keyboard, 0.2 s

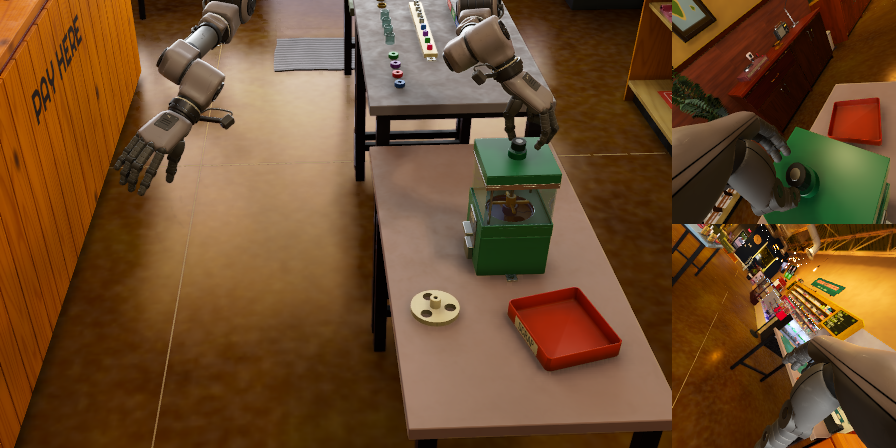R -362 896 1397, -36 90 -24, -35 -37 -86, 96, tips 15 -12 123, 26 105 124, 5 106 125, -16 106 122, -40 102 103. L 386 880 1527, 0 100 0, -89 0 46, 41, tips 12 -17 124, 23 -74 125, 5 -74 125, -11 -40 66, -27 -37 59. Base. Camera 1179, 0 58 81, 100 1 0

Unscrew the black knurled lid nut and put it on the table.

L> a10 f3 s1 x1 thumb 1 1 0
